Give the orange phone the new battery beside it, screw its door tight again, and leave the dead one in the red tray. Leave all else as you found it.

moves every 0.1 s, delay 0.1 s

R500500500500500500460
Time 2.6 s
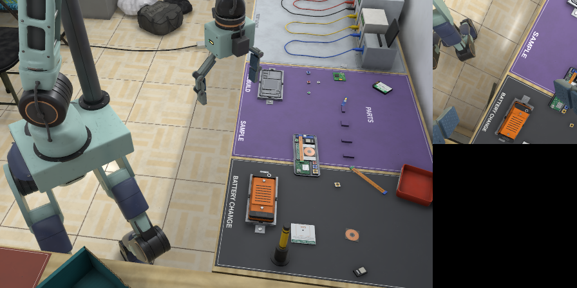C546 R504653449501600500582499557138e417568444

R502501496500501500460
R504502489500503501460
R508505477500506501460
R513508465500509500460
R516509455500512500460
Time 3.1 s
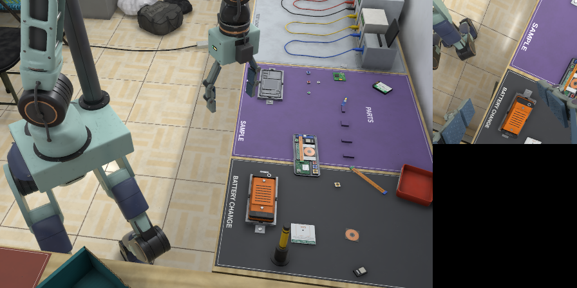C546 R506655442500600500586500552098e419569443

R518509452500513500460
R518510451499513500460
R518511451499513499460
R518510451500513499460
R518510450500513499471
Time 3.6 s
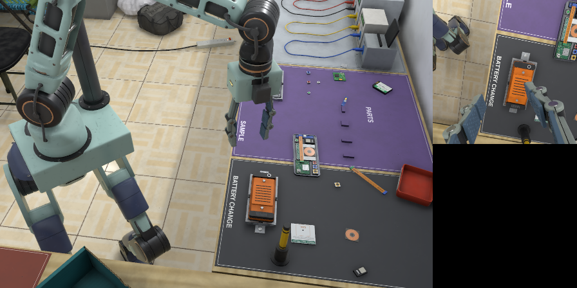C546 R516660416500600500595500530057e431573438

R518511450499513500500
R517510452499513500500
R518510451499513499500
R518510451499513499500
R518510452500513500500
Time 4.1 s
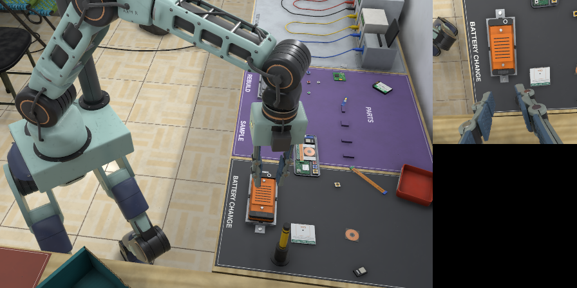C546 R527666386500600500600500503035e449586425

R517510455500512499500
R514508463499510499500
R509505475499507499500
R505503487
R502501495
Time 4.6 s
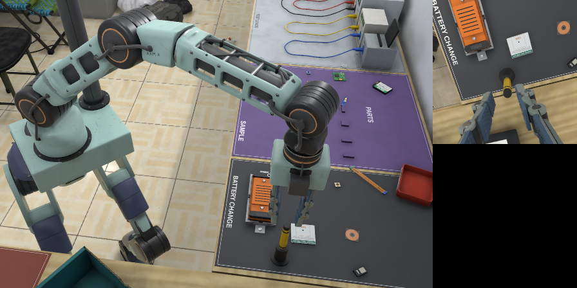C546 R533670369500600501599500487035e458598415

R500499499499500500500
hold
hold
R501504501
R501510501
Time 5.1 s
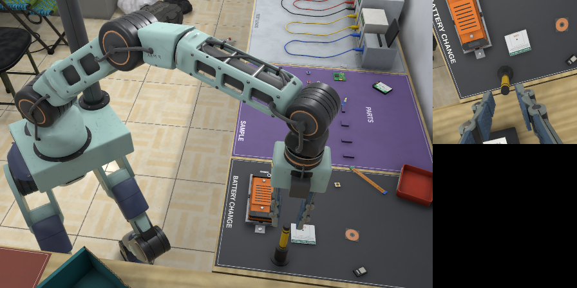C546 R533670369500600500599500487035e458598415

R501520501
R500531501
R500535501
R500532500
R500524500
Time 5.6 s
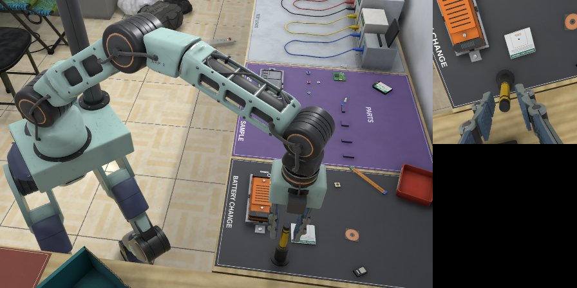C546 R534684369500600500599500487035e460600415

R500515500
R500508500
R500504500
hold
R500500500500500500465
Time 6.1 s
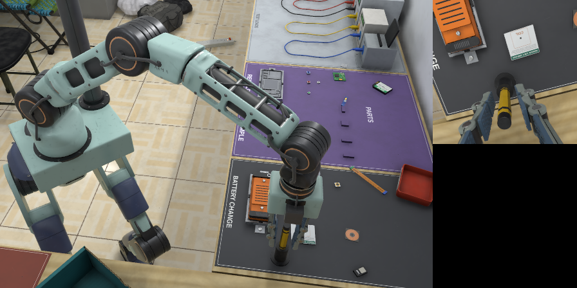C546 R534690369500600500599500487035e461601415

hold
hold
hold
hold
hold
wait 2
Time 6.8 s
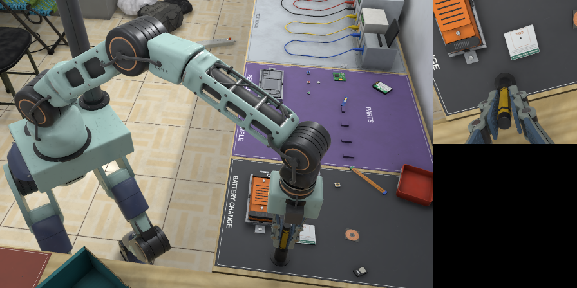C546 R534690369500600500599500487014e461601415

hold
hold
R500493500
R500485500
R500474500
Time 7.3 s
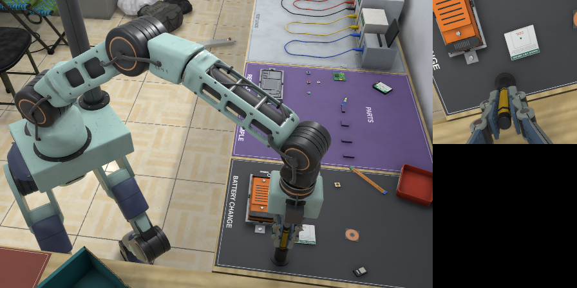C546 R534688369500600500599500487013e460601415

R500467500
R500471500
R500481500
R500491500
hold
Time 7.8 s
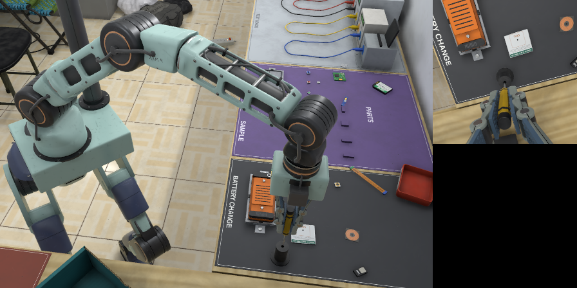C546 R534675369500600500599500487013e459599415

hold
hold
hold
R499501507
R498501516
R497501529
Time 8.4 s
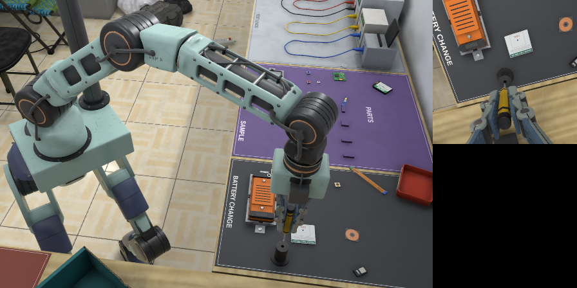C546 R533675370500600500599500487013e458598415

R496502540
R495503548
R494503550
R494503549e489484527
R495504546501499500500
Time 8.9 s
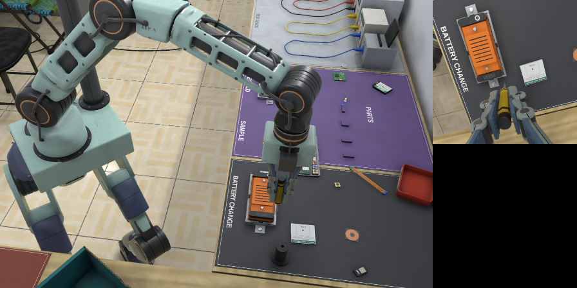C546 R531677394500600499599500487013e451587431

R496506540
R496507532
R497508530
R497508529
R497507523
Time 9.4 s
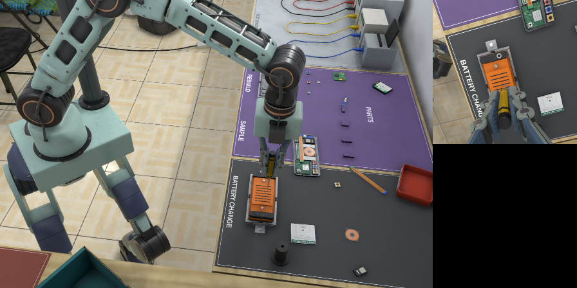C546 R528680414500600500599500488013e448583438

R498505516
R499502509
hold
hold
hold
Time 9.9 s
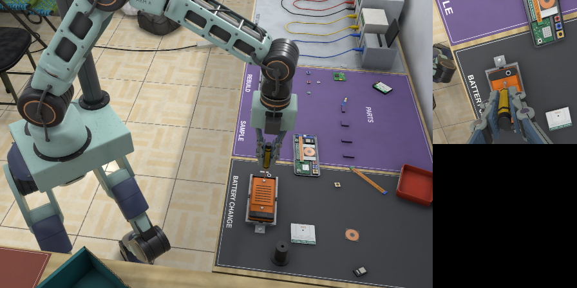C546 R527682420500600500599500488013e447582440

hold
R500502500
R500505500
R500506500
R500505500
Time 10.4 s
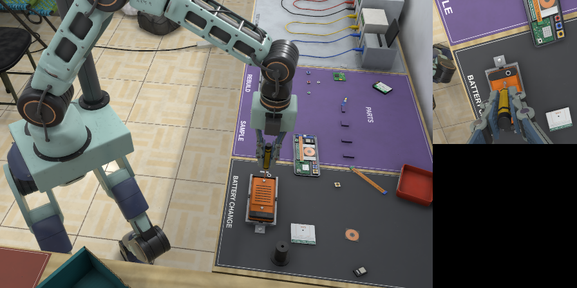C546 R528683420500600500599500488013e448583440

R500504500
R500503500
hold
hold
R500503499500491500500
R500503499500479500500
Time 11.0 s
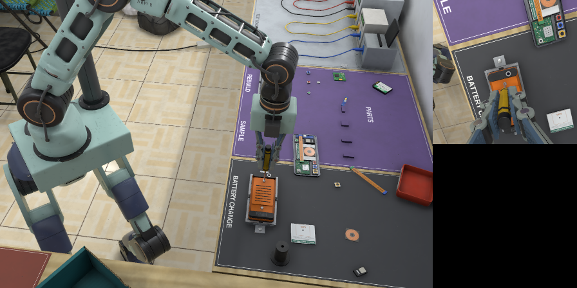C546 R528684420500600500599500488013e448583440

R501503500500464500500
R501503500500453500500
R501503500500447500500
R501502500500446500500
R501502500501445500500
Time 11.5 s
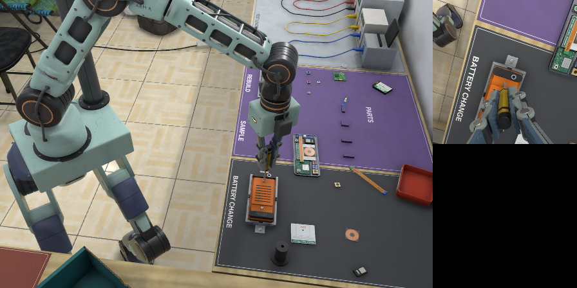C546 R528684420500600500585500553013e447583436

R500501500501445500500
R500501500501445500500
R500501500500445500500
R500501500500446501500
R500501500500446501500
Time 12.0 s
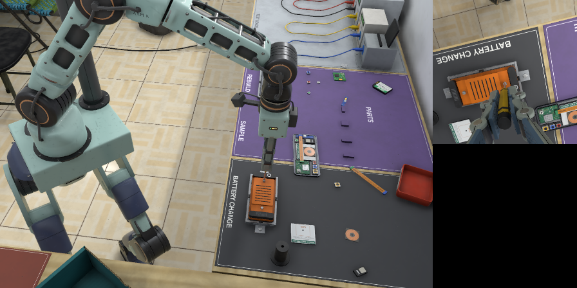C546 R528684420500600500489500599013e446583428

R500501500501446500500
R500501500501446500500
R500501500500445500500
R500501500500445500500
R500501500500446500500
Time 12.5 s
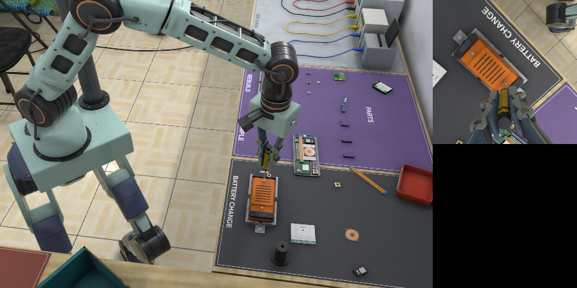C546 R528684420500600500415500552013e445584423

R500501500500446500500e499503491
R500501500500446500500
R500501500501446500500
R500501499501446500500
R500500499500446500500
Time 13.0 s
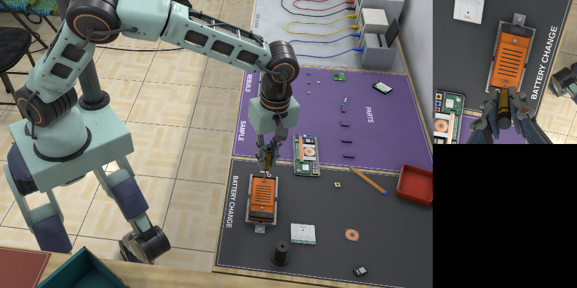C546 R528684420500600500411500455013e445585417

R500500500500446500500
R500500500500449500500
R500500500501459500500
R500500499501472500500
R500500500500485500500
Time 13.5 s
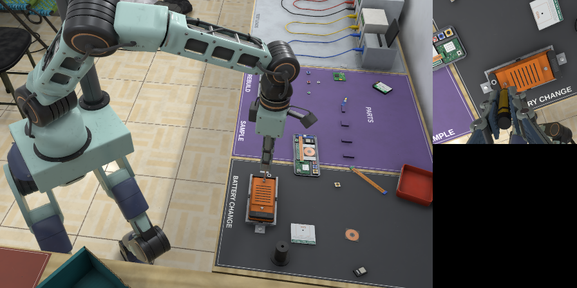C546 R527684420500600500486500401013e444588409

hold
hold
hold
R500497500500503500500
R500495500500508500500
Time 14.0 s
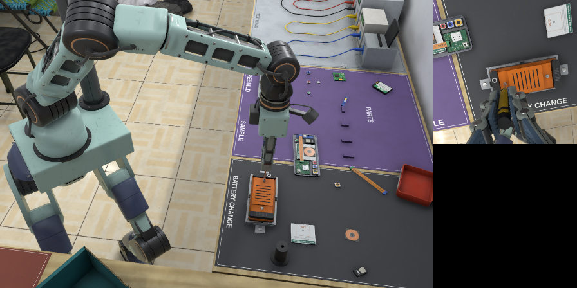C546 R527684420500600500495500400013e444588409

R500496500500523500500
R500499500500538500500
R500500501500547500500
R500500500500550500500
R501500500499551500500
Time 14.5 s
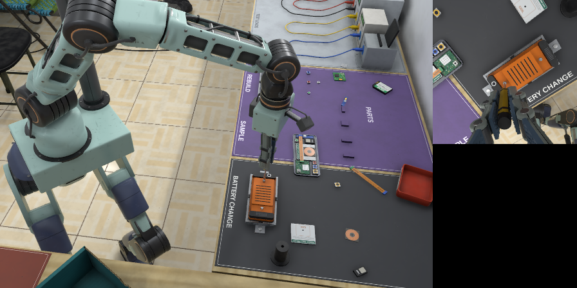C546 R527683420500600500439500421013e444586414

R501500500499552500500
R501499501499552500500
R500499500500551500500
R500500500500551500500
R500501499499552500500
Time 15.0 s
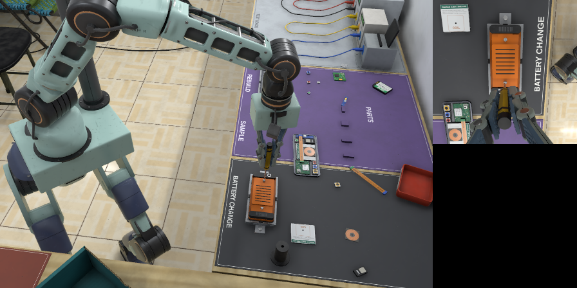C546 R528682420500600500400500495013e445584420

R500500500499552500500
R500500500499551499500
R500500500500552499500
R500500500500552500500
R500500499500552500500
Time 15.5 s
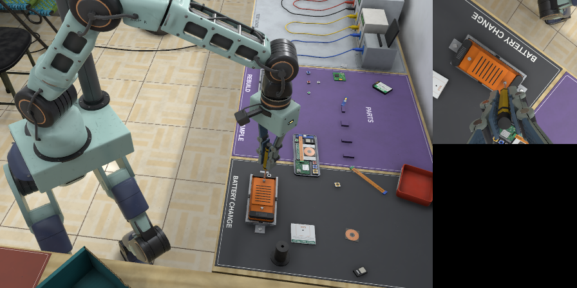C546 R528683420500600500447500585013e445583427

R500500500499549500500
R500500500500538500500
R500499500500526500500
R500499499500513500500
R500500500
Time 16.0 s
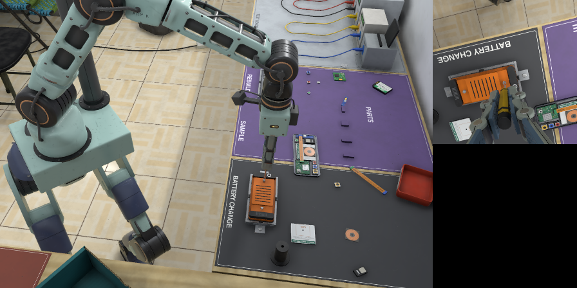C546 R528683420500600500513500599013e446583430

hold
R499500500500500500500
R499500500
R500501499
R500503499
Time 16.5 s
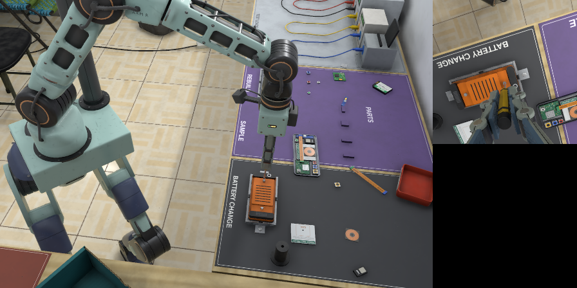C546 R528683420500600500516500599013e446583430

R500504500
R500504500
hold
hold
R500501500500490500500
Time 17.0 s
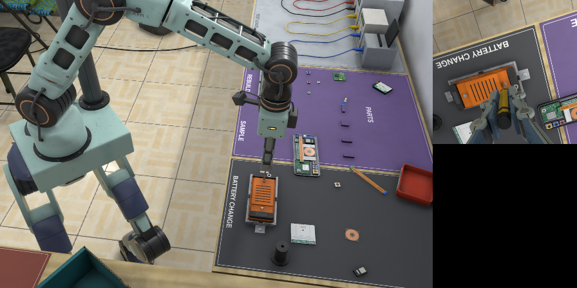C546 R528684420500600500516500599013e446583430

R500501500500478500500
R500501500500464500500e500500496
R500501500500451500500
R500501500500445500500
R500501500501444501500
